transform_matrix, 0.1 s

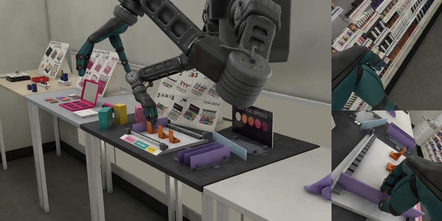R 311 -502 54, -4 6 -100, -40 91 7, 16, tips 15 31 124, 23 63 126, 6 62 125, -10 41 65. L 460 301 433, 0 0 -100, -100 0 0, 96, tips 15 12 123, 21 -106 124, 4 -106 125, -12 -107 122. Base. Camera 398 1477 617, -8 -97 -25, -100 9 -4
right matrix: -0.914 -0.404 -0.038 0.311 -0.406 0.912 0.060 -0.502 0.010 0.070 -0.997 0.054; gripper: 0.016; thumb: 0.015 0.031 0.124; index: 0.023 0.063 0.126; middle: 0.006 0.062 0.125; ring: -0.010 0.041 0.065
left matrix: 0.000 -1.000 0.000 0.460 -1.000 0.000 0.000 0.301 0.000 0.000 -1.000 0.433; gripper: 0.096; thumb: 0.015 0.012 0.123; index: 0.021 -0.106 0.124; middle: 0.004 -0.106 0.125; ring: -0.012 -0.107 0.122
base: 0.000 0.000 0.000

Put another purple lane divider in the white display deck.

right matrix: -0.914 -0.404 -0.037 0.310 -0.406 0.912 0.060 -0.500 0.010 0.070 -0.998 0.070; gripper: 0.011; thumb: 0.015 0.036 0.123; index: 0.023 0.060 0.125; middle: 0.006 0.061 0.124
